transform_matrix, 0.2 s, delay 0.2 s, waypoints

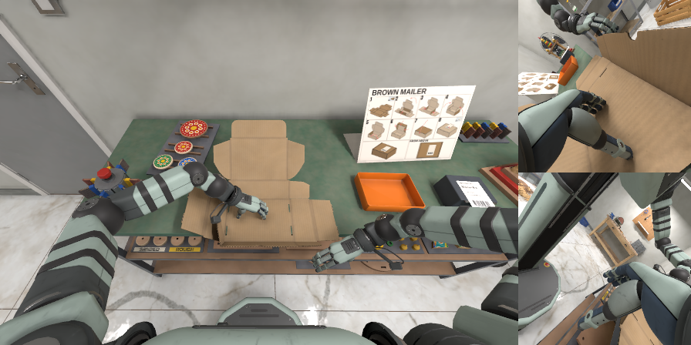R 279 -214 819, -11 27 -96, -29 91 29, 78, tips 12 -6 105, 18 85 106, 4 85 105, -10 85 102. L 440 26 813, 0 -3 -100, 0 100 -3, 79, tips 13 8 104, 18 -84 105, 4 -83 105, -11 -85 102. Base. Head 0 52. Camera 124 -1 1470, 62 0 -79, 0 -100 0
right matrix: -0.952 -0.288 -0.106 0.279 -0.307 0.913 0.268 -0.214 0.020 0.288 -0.957 0.819; gripper: 0.078; thumb: 0.012 -0.006 0.105; index: 0.018 0.085 0.106; middle: 0.004 0.085 0.105; ring: -0.010 0.085 0.102
left matrix: -1.000 0.004 -0.001 0.440 0.004 1.000 -0.028 0.026 0.001 -0.028 -1.000 0.813; gripper: 0.079; thumb: 0.013 0.008 0.104; index: 0.018 -0.084 0.105; middle: 0.004 -0.083 0.105; ring: -0.011 -0.085 0.102
base: 0.000 0.000 0.000
head: 0.001 0.909

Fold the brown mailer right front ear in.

right matrix: -0.989 -0.139 -0.055 0.307 -0.148 0.963 0.226 -0.213 0.021 0.232 -0.973 0.830; gripper: 0.077; index: 0.017 0.084 0.106; middle: 0.004 0.084 0.105
left matrix: -1.000 -0.001 -0.010 0.439 -0.001 1.000 -0.019 0.029 0.010 -0.019 -1.000 0.799; gripper: 0.064; thumb: 0.012 -0.001 0.106; middle: 0.002 -0.089 0.106; ring: -0.010 -0.085 0.102
base: 0.001 0.000 0.000
head: 0.002 0.907
